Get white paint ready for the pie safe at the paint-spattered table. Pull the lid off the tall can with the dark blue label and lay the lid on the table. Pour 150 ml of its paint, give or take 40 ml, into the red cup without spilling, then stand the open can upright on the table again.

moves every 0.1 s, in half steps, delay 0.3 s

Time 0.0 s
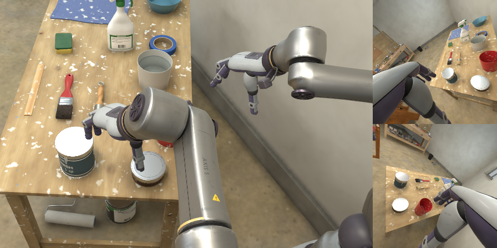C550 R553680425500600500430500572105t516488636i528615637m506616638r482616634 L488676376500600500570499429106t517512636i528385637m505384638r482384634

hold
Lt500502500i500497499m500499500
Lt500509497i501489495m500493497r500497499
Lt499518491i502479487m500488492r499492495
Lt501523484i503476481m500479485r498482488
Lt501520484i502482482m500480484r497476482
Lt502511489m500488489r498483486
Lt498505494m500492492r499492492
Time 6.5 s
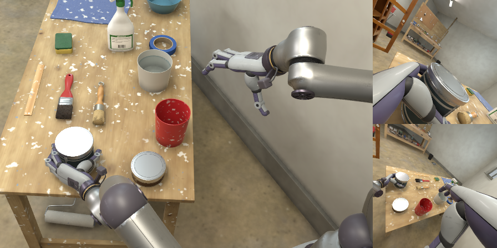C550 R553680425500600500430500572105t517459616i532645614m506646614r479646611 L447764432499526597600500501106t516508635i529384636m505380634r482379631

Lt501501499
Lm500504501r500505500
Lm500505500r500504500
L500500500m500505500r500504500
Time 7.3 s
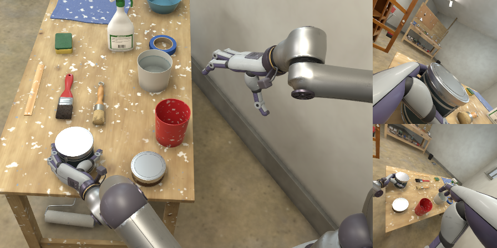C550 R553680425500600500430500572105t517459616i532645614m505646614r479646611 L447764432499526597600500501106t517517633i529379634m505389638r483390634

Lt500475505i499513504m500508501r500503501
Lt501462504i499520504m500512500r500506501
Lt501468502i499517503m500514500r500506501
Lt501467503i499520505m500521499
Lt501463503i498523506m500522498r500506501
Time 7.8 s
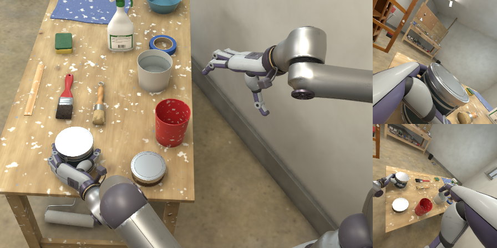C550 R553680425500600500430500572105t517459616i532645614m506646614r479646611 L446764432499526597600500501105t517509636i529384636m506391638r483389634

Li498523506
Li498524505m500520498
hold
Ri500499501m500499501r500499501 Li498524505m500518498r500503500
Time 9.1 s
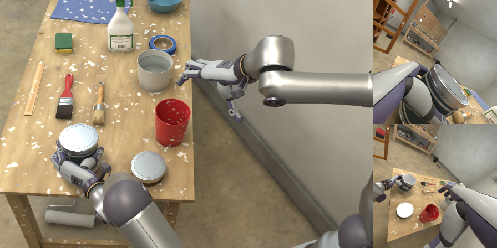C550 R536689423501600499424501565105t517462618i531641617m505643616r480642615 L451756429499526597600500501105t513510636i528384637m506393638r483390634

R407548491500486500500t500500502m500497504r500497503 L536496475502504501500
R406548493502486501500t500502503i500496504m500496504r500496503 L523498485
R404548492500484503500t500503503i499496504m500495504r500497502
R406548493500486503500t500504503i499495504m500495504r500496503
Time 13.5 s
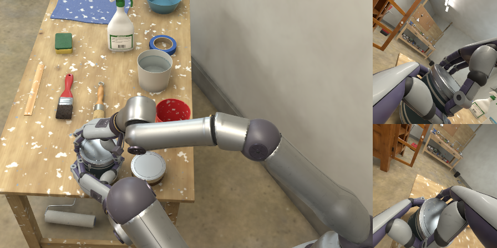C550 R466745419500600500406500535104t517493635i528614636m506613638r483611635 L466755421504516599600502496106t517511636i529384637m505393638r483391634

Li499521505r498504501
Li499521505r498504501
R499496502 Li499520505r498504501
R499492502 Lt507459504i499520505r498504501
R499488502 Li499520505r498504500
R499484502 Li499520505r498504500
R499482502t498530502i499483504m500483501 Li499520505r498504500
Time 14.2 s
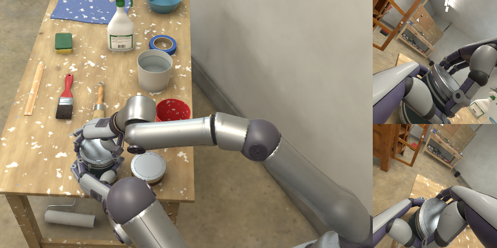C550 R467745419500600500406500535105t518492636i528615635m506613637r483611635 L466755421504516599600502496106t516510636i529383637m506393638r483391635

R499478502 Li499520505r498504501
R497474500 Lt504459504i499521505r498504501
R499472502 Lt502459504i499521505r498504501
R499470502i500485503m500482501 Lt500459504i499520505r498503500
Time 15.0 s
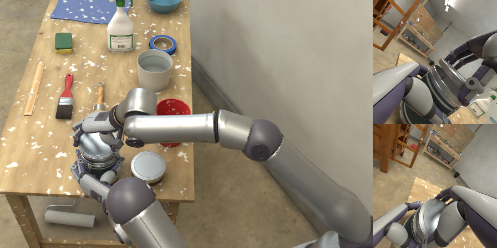C550 R466738419499600500406499535105t517492636i528614636m505614638r483612635 L466755421504516599600502496106t517511636i529383637m505393638r483391634

R501466498i500485503 Li499520505r498504501
R501474498i500485503 Lt505459504i499520505r498504501
Ri500486503 Li499520505r498504501
Ri500486503 Li499520505r498504500
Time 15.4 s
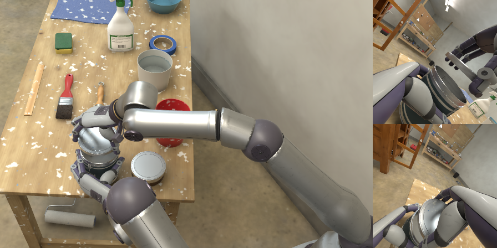C550 R466732419499600500406499535105t517492636i528614636m505614638r483612635 L466755421504516599600502496106t516511636i529383637m505393638r483391634

Ri500486503r500496501 Li499520505r498504500
Ri500486503 Li499520505r498504501
R505488514500498500500i500486503 Lt506459504i499520505r498505501
R513472532500496500500i500486503 Li499520505r498505501
R524470558500494500500i500486503m500481501 Li499520505r498504501
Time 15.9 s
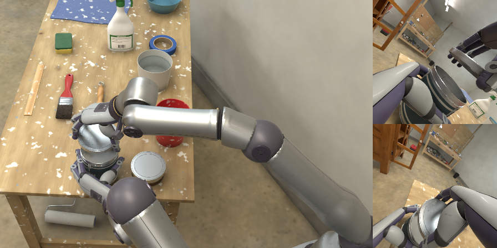C550 R466730419500600500406500535105t517492636i528614636m505614638r483612635 L466755421504516599600502496106t516511636i529383637m506393638r483391634

R533488577501490498500i500486503 Lt505459504i499520505r498504501
R538512590500488500500i500486503 Li499520505r498504501
R539534589500490500500i500486503 Li499519505r498503500
R535556578500492500500i500486503 Li499519505r498503500
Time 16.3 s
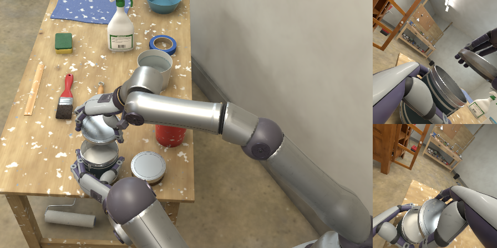C550 R470725428500600500405500531105t517492636i528614636m506614638r483612635 L466755421504516599600502496106t517511636i529383637m505393638r483391635

R527576567500492500500i500486503 Li499519505r498503500
R522590551500494500500t498528502i500486503 Li500519505r498504501
R515598533500496500500i500486503 Li500519505r498505501
R507604518i500486503 Li500519505r498505501
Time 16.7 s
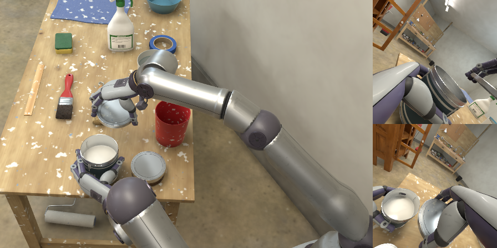C550 R477732444499600500403499525105t517492636i528614636m506614638r483612635 L466755421504516599600502496106t517511636i529383637m506393638r483391634

R501602506i500486503 Li500519505r498504501
R502590501i500486503 Li500519505r498504501
R500578500i500486503 Li500519505r498504501
R500562500i500486503 Li500519505r498503500
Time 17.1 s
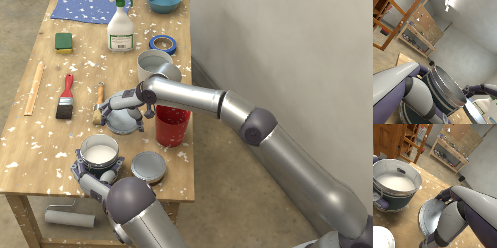C550 R480753452500600500402500521105t516492636i528614636m506614638r483612635 L466755421504516599600502496106t517511636i529383637m505393638r483391635

R500546500i500486503r500495501 Lt504459504i500519505r498503500
R500532500i501486503 Li500519505r498504500
R500528500i501486503 Li500519505r498505501
R500520500i501486503 Lt505459504i500519505r498505501
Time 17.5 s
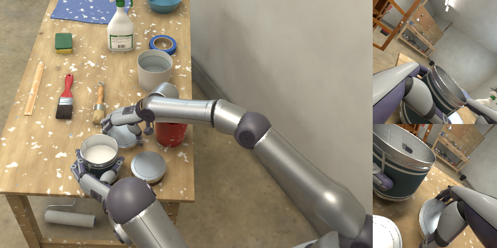C550 R481771452500600500402500521105t516492636i528614636m506614638r483612635 L466755421504516599600502496106t517511636i529383637m506393638r483391635

Ri501486503 Li500519505r498505501
Ri501486503 Li500519505r498504501
Ri501486503r500495501 Li500519505r498504501
Rt498526502i501487503m500482501 Li500519505r498504501
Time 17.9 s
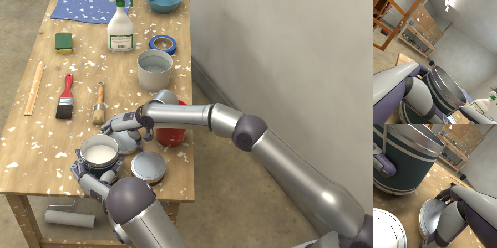C550 R480777453499600500402499522105t516492636i528614636m505614638r483612635 L466755421504516599600502496106t516511636i529383637m505393638r483391634

Rt499512502i500494502m500491501r500498500 Li500519505r498504501
R500502500t500499500i500501500m500501500r500501500 Li500518505m500518499r498504501
Li500518505r498504500
Rt500498500i500502500m500503499r500503499 Lt506459504i500518505r498503500
Rt500498500i500503500m500504498r500504499 Li500518505r498504500
R501500498t500497499i500500501m500505497r500505498 Li500518505r498505501
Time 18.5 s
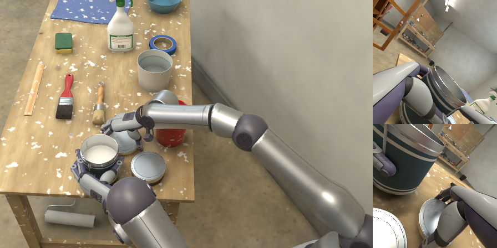C550 R480777453499600500402499521105t516491636i528615636m505615638r483612634 L466755421504516599600502496106t516511636i529383637m506393638r483391635

Ri500502499r500503499 Lt505459504i500518505r498505501
Ri500499500m500501499r500501500 Li500518505r498505501
Ri500499500m500498501r500499501 Li500518505r498504501
Rt500501501i500498501m500497502 Li500518505r498504501
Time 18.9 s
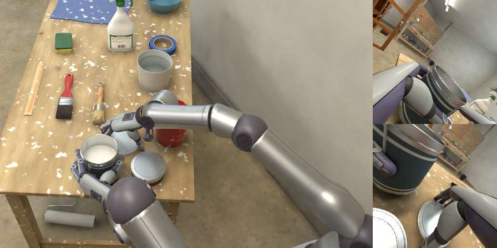C550 R480777452500600500402500521105t516487635i529618636m505620635r482617633 L466755421504516599600502496106t517511636i529383637m506393638r483391634

Rm500496502 Li500518505r498504501
Rt501500500m500500501r500502499 Li500518505r498504501
Rt500499499i500501499m500501500 Li500518505r497504500
Rt500499499m500501500r500501499 Li500518505r497503500
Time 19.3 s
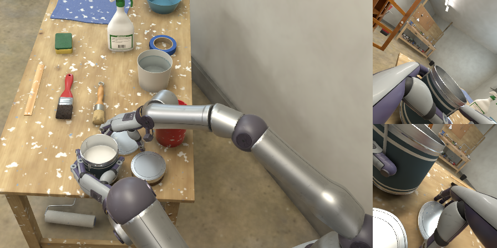C550 R480777452500600500402500521105t516486635i529617636m506618636r482617634 L466755421504516599600502496106t517511636i529383637m506393638r483391635

Rt500495497i500504497m500503497r500504498 Li500518505r497504500
Rt500496498m500503498 Li500518505r498505501
Li500518505r498505501
Rt500498499i500502499m500502499r500501499 Li500518505r498505501
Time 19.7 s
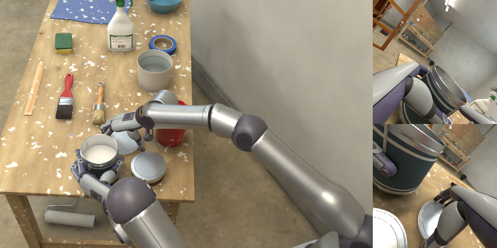C550 R480777452500600500402500521105t516486634i529617636m505619637r482618633 L466755421504516599600502496106t517511636i529383637m505393638r483391634

R500484500t500498499i500502499m500502499r500502498 Li500518505r498504501
R500456500t500498499i500502499m500502499 Li500518505r498504501
R500428500 Li500518505r497504501
R500410500 Li500518505r497504501
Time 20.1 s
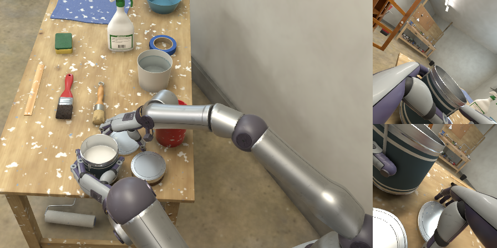C550 R480777452500600500402500521105t516482632i529620634m506622635r482622631 L466755421504516599600502496106t517511636i529383637m506393638r483391635

R503404500 L505494504499498504500i500518505r497504501
R506400502 L510488513498498509500t504459504i500518505r497504501
R516398505 L519482524497500510500i500518505r497504500
R530402510 L526478529498498513500i500517505r497503500
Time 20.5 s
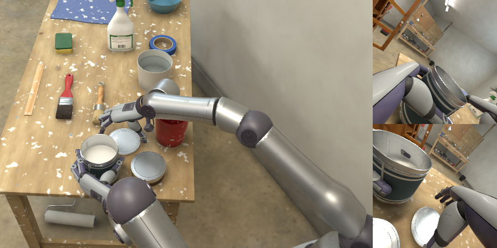C550 R480763453499600500402499521105t516480632i529622633m505623634r482624629 L466755421504516599600502496106t517511636i529383637m506393638r483391635

R547410517500504500500 L533472537497498518500i500517505r497504500
R561418522 L537468545496498522500i500517505r497505501
R573432526498504499500 L542464551495498524500i500517505r497505501
R582442531498506499500 L546462556494498525500t505459504i500517504r497505501
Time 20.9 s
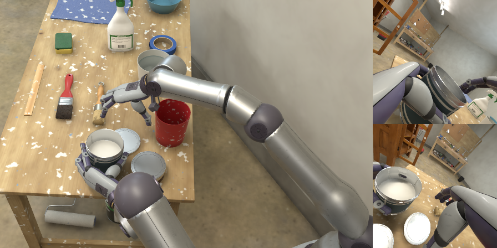C550 R484741454499600500402499521105t516480632i529622633m506623634r482624629 L470752425501517598599510497106t516511636i529383637m506393638r483391634

R586450531500506500500 L549460558494496528500i500517504r497504501
R589456534500506500500 L550460557494496528500i500517504r497504501
R591458532500506497500 L550460557494498528500t501457503i498526505m500518498r500503500
R588458533500506497500 L546460556495498526500
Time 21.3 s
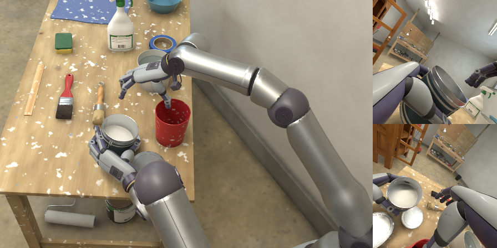C550 R499726459499600500403500525105t516480632i529622633m505623634r482624629 L479746436496521598596527498106t517511636i529383637m506393638r483391635

R586460531500506500500 L544464552497498525500
R582460531500504500500 L540466547495498524500
R571466525498504499500 L533470539496498519500
R556474519498504499500 L529476534498498516500
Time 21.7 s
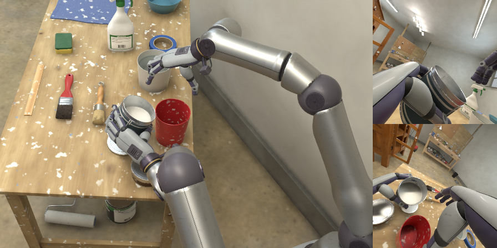C550 R521715468500600500405500530105t516480632i529622633m506623634r482624629 L490737451489524596588548499104t516509636i528385637m505392638r483390634

R538482513 L524478528499498514500
R515492506 L517482520499500512500
L510488510498500506500
L505494504
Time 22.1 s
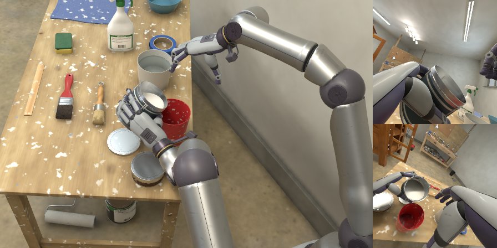C550 R534709472500600500406500533105t516480632i529622633m505623634r482624629 L496732458484524596581559499104t515509636i528385637m506392638r483390634

L502496501499500502500
hold
hold
hold
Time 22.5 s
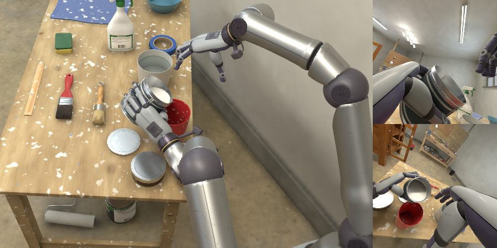C550 R536708473500600500406500533105t516480632i529622633m506623634r482624629 L499730461482524595578563498104t515509636i528385637m506392638r483390634

hold
hold
hold
hold
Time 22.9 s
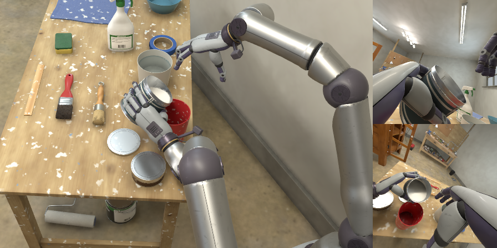C550 R536708473500600500406500533105t516480632i529622633m505623634r482624629 L499730461482525595578563498104t515509636i528385637m505392638r483390634

hold
hold
hold
hold
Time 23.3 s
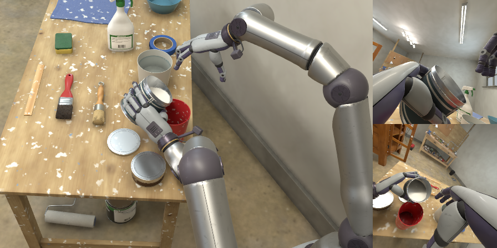C550 R536708473500600500406500533105t516480632i529622633m506623634r482624629 L499730461482525595578563498104t515509636i528385637m505392638r483390634

hold
hold
hold
hold
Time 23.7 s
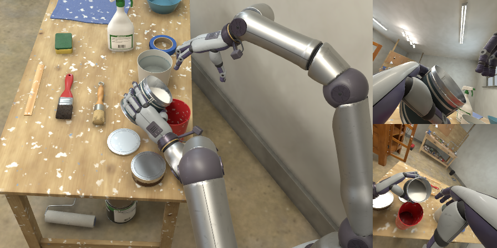C550 R536708473500600500406500533105t516480632i529622633m506623634r482624629 L499730461482525595578563498104t515509636i528385637m505392638r483390634

hold
hold
hold
hold
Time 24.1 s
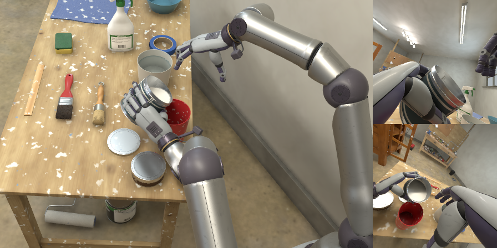C550 R536708473500600500406500533105t516480632i529622633m506623634r482624629 L499730461482525595578563498104t515509636i528385637m506392638r483390634

hold
hold
hold
hold
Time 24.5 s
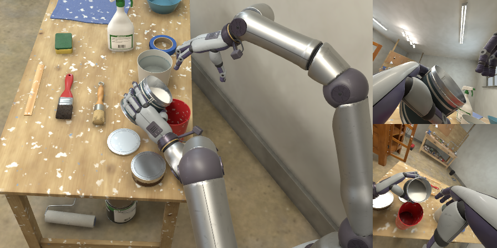C550 R536708473500600500406500533105t516480632i529622633m505623634r482624629 L499730461482525595578563498104t515509636i528385637m505392638r483390634

hold
hold
hold
hold
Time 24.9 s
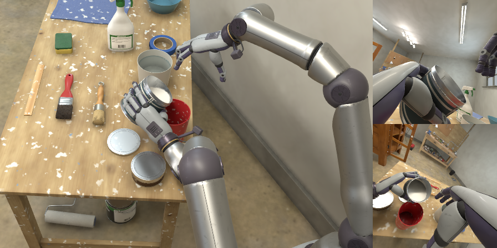C550 R536708473500600500406500533105t516480632i529622633m505623634r482624629 L499730461482525595578563498104t515509636i528385637m506392638r483390634

hold
hold
hold
hold
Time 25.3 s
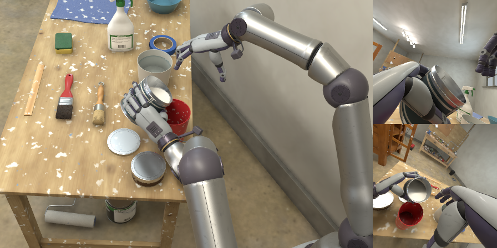C550 R536708473500600500406500533105t516480632i529622633m505623634r482624629 L499730461482525595578563498104t515509636i528385637m505392638r483390634

hold
hold
hold
hold
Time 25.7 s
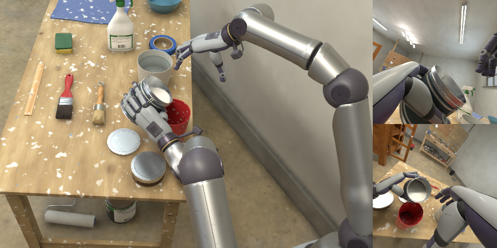C550 R536708473500600500406500533105t516480632i529622633m505623634r482624629 L499730461482525595578563498104t515509636i528385637m505392638r483390634

hold
hold
hold
hold
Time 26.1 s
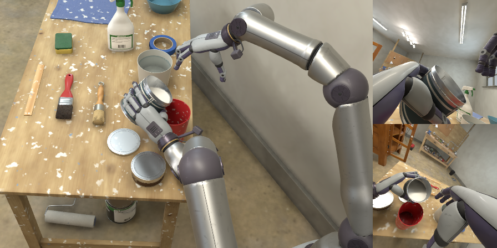C550 R536708473500600500406500533105t516480632i529622633m506623634r482624629 L499730461482525595578563498104t515509636i528385637m505392638r483390634

hold
hold
hold
hold
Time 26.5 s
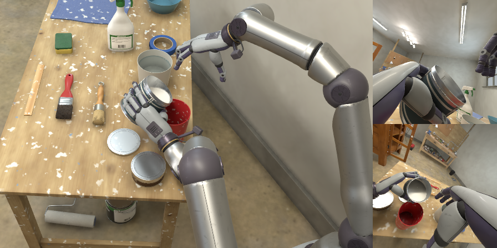C550 R536708473500600500406500533105t516480632i529622633m506624634r482624629 L499730461482525595578563498104t515509636i528385637m505392638r483390634

hold
hold
hold
hold
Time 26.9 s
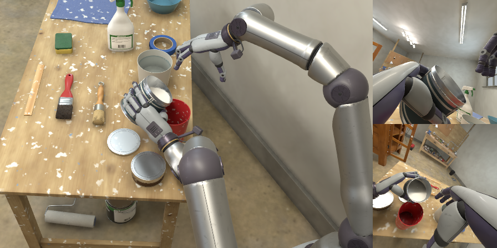C550 R536708473500600500406500533105t516480632i529622633m506623634r482624629 L499730461482525595578563498104t515509636i528385637m506392638r483390634

hold
hold
hold
hold
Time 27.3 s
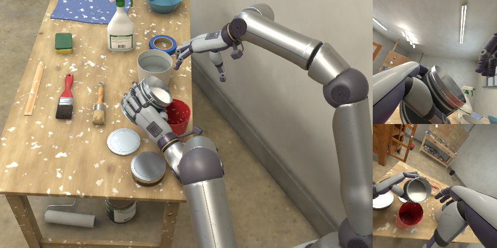C550 R536708473500600500406500533105t516480632i529622633m506623634r482624629 L499730461482525595578563498104t515509636i528385637m506392638r483390634

hold
hold
hold
hold
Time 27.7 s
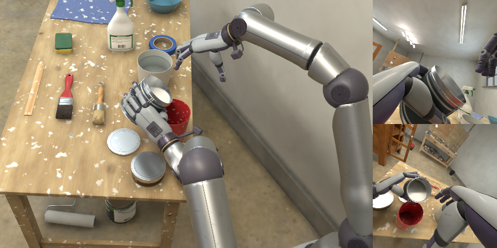C550 R536708473500600500406500533105t516480632i529622633m505623634r482624629 L499730461482525595578563498104t515509636i528385637m506392638r483390634

hold
L501498498498500509500
L504498498495500516500
L504498498494500518500
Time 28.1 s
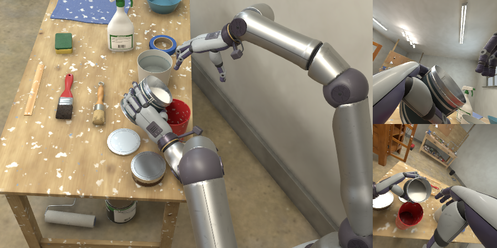C550 R536708473500600500406500533105t516480632i529622633m505624634r482624629 L499730461482525595578563498104t515509636i528385637m506392638r483390634

L504496501494500518500
L503496500495498516500
L503494500497500518500
L503492500496500519500
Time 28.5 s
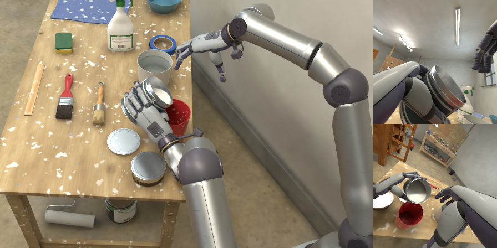C550 R536708473500600500406500533105t516480632i529622633m505623634r482624629 L499730461480525595571571496104t515509636i528385637m505392638r483390634

L502492501496500519500
L504490501497500518500
L503492500495500516500
L503494500
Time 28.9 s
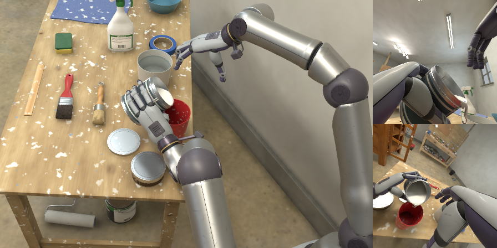C550 R536708473500600500406500533105t516480632i529622633m505624634r482624629 L499730461476526594562578494104t515509636i528386637m505392638r483390634

hold
hold
hold
hold
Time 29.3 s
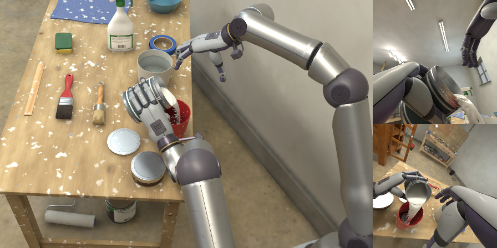C550 R536708473500600500406500533105t516480632i529622633m505623634r482624629 L500728461474526593553584492104t516509636i528386637m505392638r483390634

hold
hold
hold
hold
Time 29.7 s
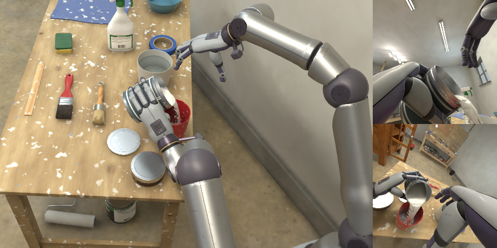C550 R536708473500600500406500533105t516480632i529622633m505623634r482624629 L500728461474525593553584492104t516509636i528385637m505392638r483390634

hold
hold
hold
hold
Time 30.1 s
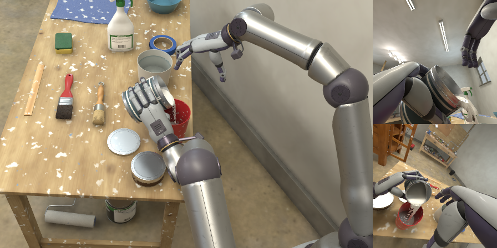C550 R536708473500600500406500533105t516480632i529622633m505623634r482624629 L500728461474525593553584492104t516509636i528385637m506392638r483390634

hold
L498500499501500496500
L498502499503500490500
L498502499504500488500
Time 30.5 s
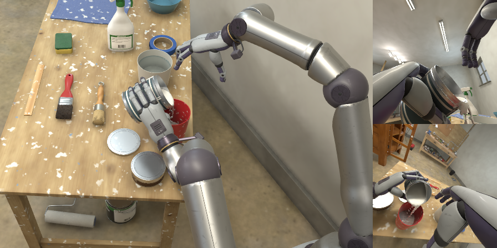C550 R536708473500600500406500533105t516480632i529622633m505623634r482624629 L500728461474525593553584492104t516509636i528385637m505392638r483390634

L498502499504500488500
L498500499502500491500
L500498500500500497500
hold
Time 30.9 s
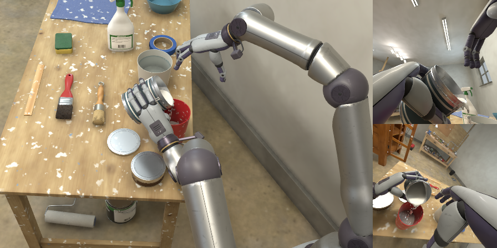C550 R536708473500600500406500533105t516480632i529622633m505623634r482624629 L500729461475525594559581494104t516509636i528385637m506392638r483390634

hold
hold
hold
hold
